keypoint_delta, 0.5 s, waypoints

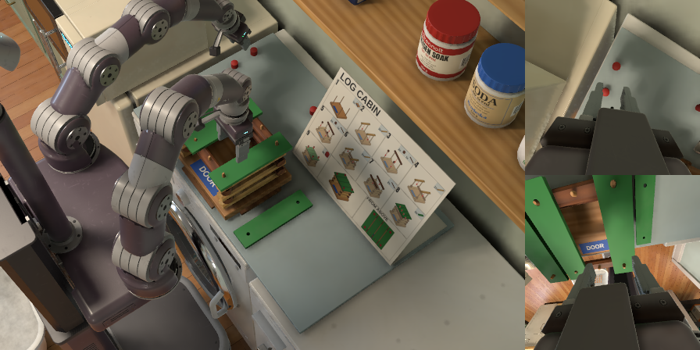R -113 1445 940, -7 100 -3, 57 1 -82, 68. L -110 1578 1385, 19 93 31, 80 3 -60, 34. Base. Camera 1694, -2 86 51, 100 3 0

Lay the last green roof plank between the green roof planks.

R554548405499500497499498497 L529549533516485526512489519 B500500500
